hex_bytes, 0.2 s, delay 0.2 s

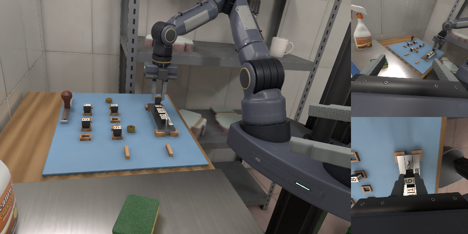R -24 339 885, 0 100 0, 97 0 26, 23. L 222 154 348, -79 18 59, 57 -15 81, 110. Base. Camera 416, 5 42 91, 99 -12 0

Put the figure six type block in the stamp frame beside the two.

7FF805867800800800D61800800800800800800000800800800
